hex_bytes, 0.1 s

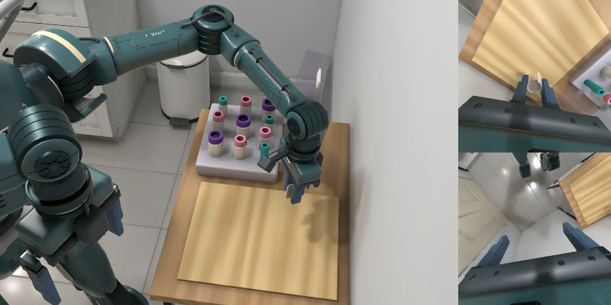R -185 598 391, 0 100 0, 52 0 85, 110. L 134 901 756, -5 100 1, -31 -2 95, 26. Base. Camera 1040, 0 72 70, 100 0 0

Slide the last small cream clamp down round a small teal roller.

80080080080080080000087593C7DF7F781D9F8DA8800800800
